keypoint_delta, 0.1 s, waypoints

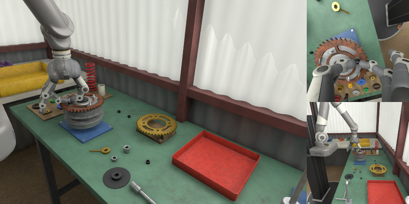R -316 360 713, 0 100 0, -92 0 -40, 6, tips 0 -17 159, 30 95 176, 0 13 160, -30 98 175. Base. Camera 1243, 2 44 90, 100 -5 0

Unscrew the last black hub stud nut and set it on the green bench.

R500500500502501500493501498t500498500i500500500m500502500r500502499 B500500500
